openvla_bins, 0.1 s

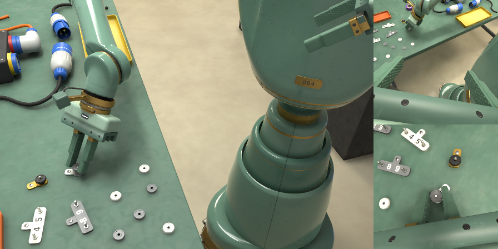R -227 82 818, -33 93 17, -85 -37 38, 21. L 224 -160 668, -76 29 59, 38 -54 75, 110. Camera 650, 0 -73 -69

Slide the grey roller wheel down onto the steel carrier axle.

128 129 129 128 128 128 0 128 128 128 128 128 128 255
